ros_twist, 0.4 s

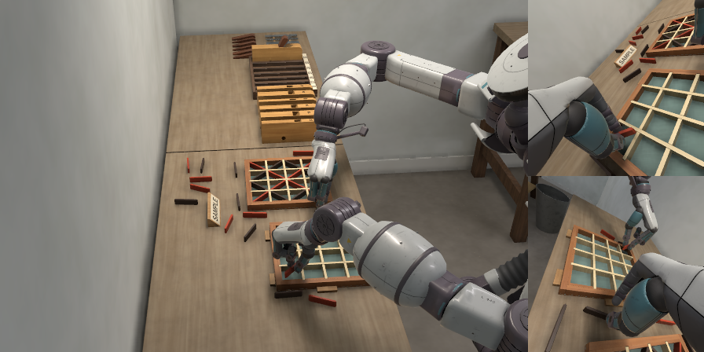R 655 -64 53, 3 7 -100, 43 90 8, 5, tips 22 40 153, 24 76 155, 8 54 93. L 764 189 53, 1 -9 -100, -81 58 -6, 0, tips 22 -43 153, 25 -64 155, 9 -55 83. Base. Camera 898 1373 1109, -5 -83 -55, -100 7 -2

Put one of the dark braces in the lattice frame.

right_twist: {linear: {x: 0.000, y: 0.000, z: 0.000}, angular: {x: 0.00, y: 0.00, z: 0.00}}
right_gripper: {position: 0.005}
right_thumb: {thumb_x: 0.000, thumb_y: 0.000, thumb_z: 0.000}
right_index: {index_x: 0.000, index_y: 0.000, index_z: 0.000}
right_middle: {middle_x: 0.000, middle_y: 0.000, middle_z: 0.000}
left_twist: {linear: {x: 0.007, y: -0.009, z: -0.012}, angular: {x: -0.14, y: 0.13, z: -0.01}}
left_gripper: {position: 0.000}
left_thumb: {thumb_x: 0.000, thumb_y: 0.000, thumb_z: 0.000}
left_index: {index_x: 0.000, index_y: 0.000, index_z: 0.000}
left_middle: {middle_x: 0.000, middle_y: 0.000, middle_z: 0.000}
cmd_vel: {linear: {x: 0.000, y: 0.000}, angular: {z: 0.000}}
